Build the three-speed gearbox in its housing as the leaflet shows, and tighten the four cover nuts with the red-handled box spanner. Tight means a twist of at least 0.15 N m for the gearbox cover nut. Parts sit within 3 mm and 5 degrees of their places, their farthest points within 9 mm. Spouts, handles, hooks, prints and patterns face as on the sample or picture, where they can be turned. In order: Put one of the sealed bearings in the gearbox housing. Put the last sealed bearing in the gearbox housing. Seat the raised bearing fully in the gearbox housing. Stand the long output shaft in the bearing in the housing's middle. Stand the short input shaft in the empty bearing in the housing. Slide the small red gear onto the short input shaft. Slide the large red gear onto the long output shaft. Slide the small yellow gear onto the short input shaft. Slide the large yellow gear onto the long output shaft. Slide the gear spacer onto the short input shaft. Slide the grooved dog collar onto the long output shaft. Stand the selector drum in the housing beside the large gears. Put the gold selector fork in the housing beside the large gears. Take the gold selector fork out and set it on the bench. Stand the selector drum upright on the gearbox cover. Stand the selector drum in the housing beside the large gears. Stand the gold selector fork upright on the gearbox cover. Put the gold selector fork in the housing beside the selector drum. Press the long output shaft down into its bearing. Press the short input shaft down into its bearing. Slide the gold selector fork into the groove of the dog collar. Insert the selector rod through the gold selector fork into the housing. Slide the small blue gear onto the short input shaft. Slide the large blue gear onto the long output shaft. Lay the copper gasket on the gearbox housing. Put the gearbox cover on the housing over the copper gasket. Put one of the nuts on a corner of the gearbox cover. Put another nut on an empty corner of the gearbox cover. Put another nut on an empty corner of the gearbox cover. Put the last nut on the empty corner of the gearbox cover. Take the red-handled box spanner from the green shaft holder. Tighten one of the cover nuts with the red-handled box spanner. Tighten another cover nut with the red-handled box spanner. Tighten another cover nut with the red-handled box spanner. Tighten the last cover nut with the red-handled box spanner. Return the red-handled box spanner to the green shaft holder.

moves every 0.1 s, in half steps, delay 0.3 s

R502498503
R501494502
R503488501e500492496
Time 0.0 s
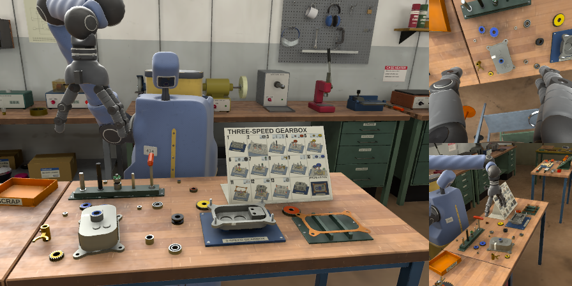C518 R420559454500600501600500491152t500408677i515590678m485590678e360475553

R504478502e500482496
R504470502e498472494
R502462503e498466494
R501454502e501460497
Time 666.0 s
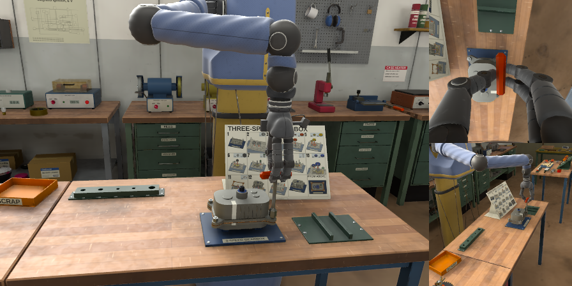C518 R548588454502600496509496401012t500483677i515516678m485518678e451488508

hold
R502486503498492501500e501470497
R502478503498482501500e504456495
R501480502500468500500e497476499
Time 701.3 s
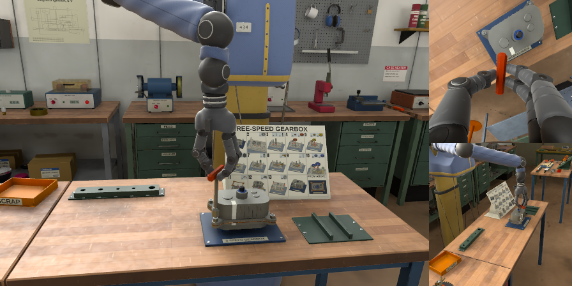C518 R506585448505600501592495460012t500483676i515517678m485517677e425461516

R502508503
R502496503
hold
hold
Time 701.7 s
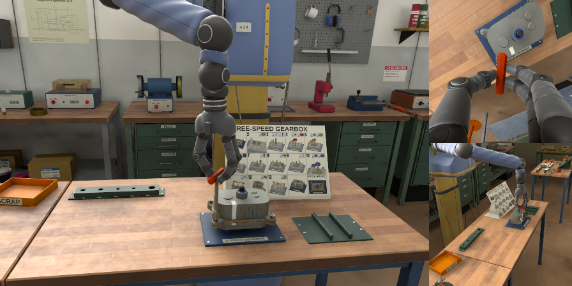C518 R506587448506600499592495460012t500483676i515517678m485517677e424462516

hold
hold
hold
hold
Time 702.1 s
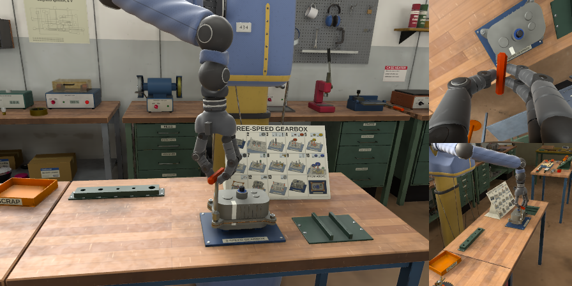C518 R506587448506600500592495460012t500483676i515517678m485517677e424463517

R501492502
R502490503500498500500t500524489i500481492m500479491
R502494503
R502500506501498502500
R500504504
R502506503
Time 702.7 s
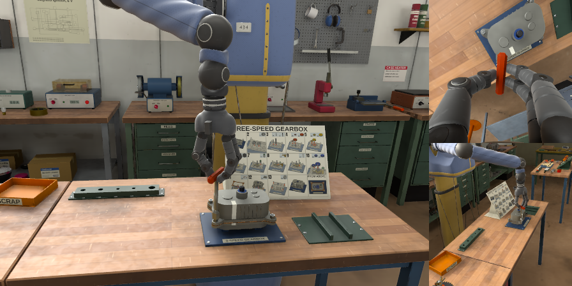C518 R506586448506600500592495461012t500483676i515517678m485517677e424462517

R502508503
R502496503
hold
hold
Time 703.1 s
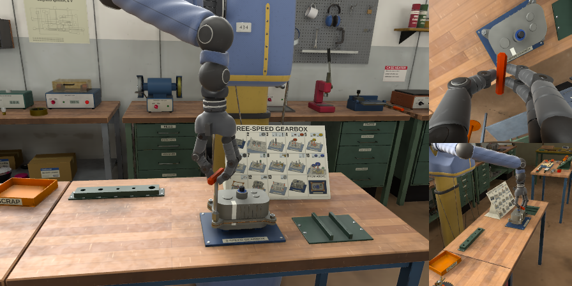C518 R506587448505600500592495462012t500483676i515517678m485517677e425463516

hold
hold
hold
R501496502
R501494502
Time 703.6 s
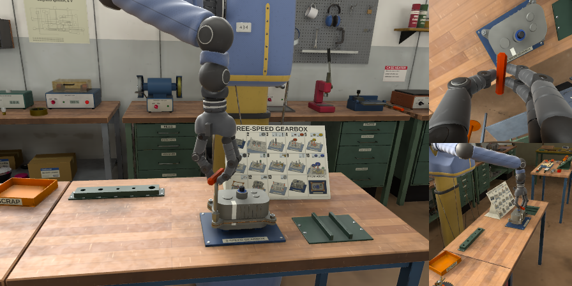C518 R506587448505600500592495462012t500483676i515517678m485517677e425463516

R501492502500498500500
R503490501500486500500
R501490502499476498500
R502494503499480498500
R502496503500492500500
hold
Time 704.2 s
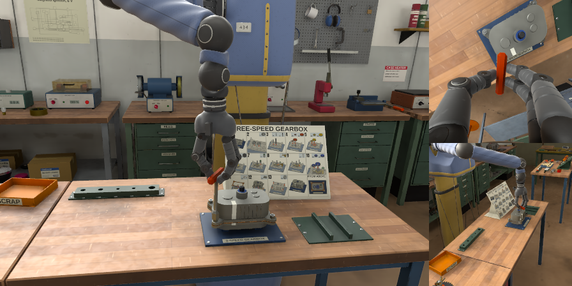C518 R506587448505600501594495466012t500483676i515517678m485517677e425462516

hold
hold
hold
R502494503
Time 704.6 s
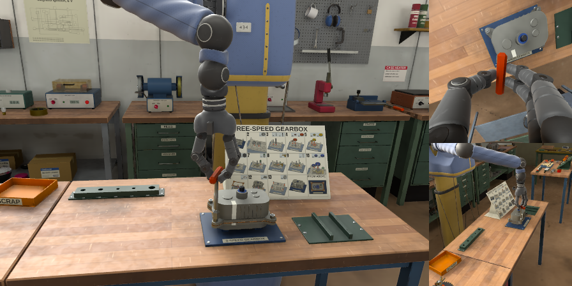C518 R506586448506600501596495474012t500483676i515517678m485517677e425462516

R499492503
hold
hold
R504496502
hold
